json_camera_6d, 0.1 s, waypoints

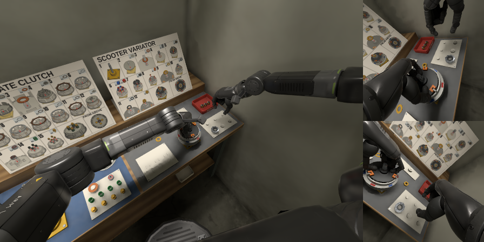R 178 -54 739, 0 64 77, -71 -54 45, 23, tips 15 21 124, 15 73 125, 6 44 74, -10 40 66, -21 39 60. L 37 42 732, 23 64 73, -16 76 -63, 21, tips 17 -22 107, 17 -72 108, 6 -45 64, -10 -42 57, -22 -41 52. Base. Head -15 50. Camera 665, 0 -64 -77
{"right": {"position": [0.178, -0.054, 0.739], "rotation": [-0.703, 0.547, -0.455, -0.711, -0.539, 0.451], "gripper": 0.023, "thumb": [0.015, 0.021, 0.124], "index": [0.015, 0.073, 0.125], "middle": [0.006, 0.044, 0.074], "ring": [-0.010, 0.040, 0.066], "little": [-0.021, 0.039, 0.060]}, "left": {"position": [0.037, 0.042, 0.732], "rotation": [0.961, -0.028, -0.275, -0.156, 0.764, -0.626], "gripper": 0.021, "thumb": [0.017, -0.022, 0.107], "index": [0.017, -0.072, 0.108], "middle": [0.006, -0.045, 0.064], "ring": [-0.010, -0.042, 0.057], "little": [-0.022, -0.041, 0.052]}, "base": [0.000, 0.000, 0.000], "head": [-0.262, 0.872]}

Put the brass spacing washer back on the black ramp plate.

{"right": {"position": [0.178, -0.054, 0.739], "rotation": [-0.703, 0.547, -0.454, -0.711, -0.538, 0.452], "gripper": 0.022, "thumb": [0.015, 0.021, 0.124], "index": [0.014, 0.073, 0.125], "middle": [0.006, 0.043, 0.074], "ring": [-0.010, 0.040, 0.065], "little": [-0.021, 0.039, 0.060]}, "left": {"position": [0.036, 0.041, 0.732], "rotation": [0.961, -0.028, -0.274, -0.156, 0.764, -0.626], "gripper": 0.028, "thumb": [0.016, -0.017, 0.107], "index": [0.016, -0.077, 0.107], "middle": [0.006, -0.044, 0.072], "ring": [-0.010, -0.041, 0.062], "little": [-0.021, -0.039, 0.057]}, "base": [0.000, 0.000, 0.001], "head": [-0.262, 0.871]}
